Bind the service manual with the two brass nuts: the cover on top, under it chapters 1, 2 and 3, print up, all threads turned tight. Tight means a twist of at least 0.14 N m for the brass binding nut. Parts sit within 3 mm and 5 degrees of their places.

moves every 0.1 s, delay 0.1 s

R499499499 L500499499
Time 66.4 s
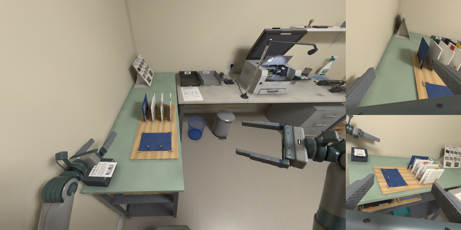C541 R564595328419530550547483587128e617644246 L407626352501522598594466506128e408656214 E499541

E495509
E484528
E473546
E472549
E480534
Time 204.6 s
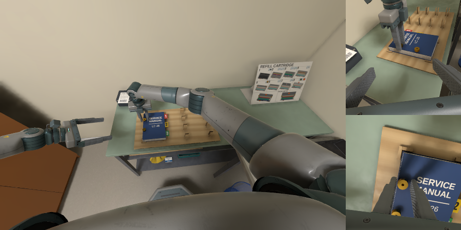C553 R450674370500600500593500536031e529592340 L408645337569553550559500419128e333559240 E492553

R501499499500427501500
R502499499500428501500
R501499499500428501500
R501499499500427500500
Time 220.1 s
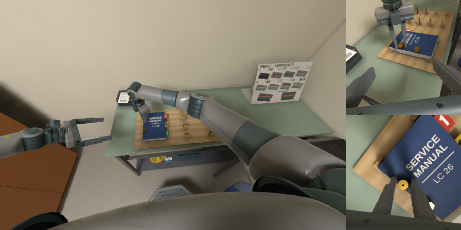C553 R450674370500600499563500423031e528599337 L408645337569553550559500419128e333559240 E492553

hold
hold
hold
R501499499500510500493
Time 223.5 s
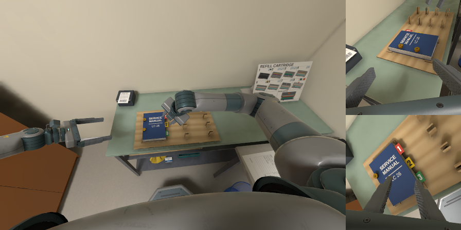C553 R494641348469588535571546447050e597597334 L408645337569553550559500419128e332559241 E492553

R515494491
hold
hold
R501500499
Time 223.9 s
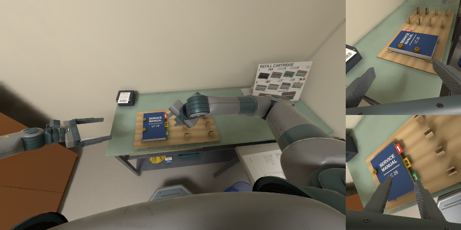C553 R497640346466587536573549452050e603596331 L408645337569553550559500419128e332560241 E492553

hold
hold
R501499499501500500500
R501499499
hold
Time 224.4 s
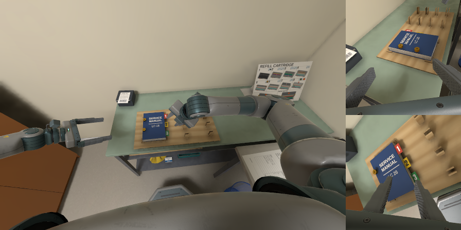C553 R497640346466587536573549452050e603596331 L408645337569553550559500419128e332559241 E492553

hold
hold
hold
hold
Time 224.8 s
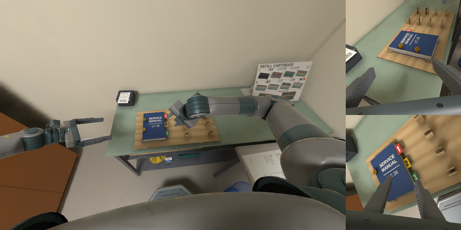C553 R497640346466587537573549452050e603596331 L408645337569553550559500419128e332559241 E492553

hold
hold
hold
hold
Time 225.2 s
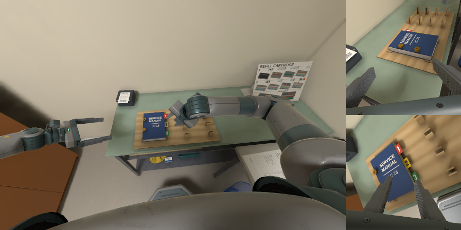C553 R497640346466587537573549452050e603596331 L408645337569553550559500419128e332559241 E492553

done
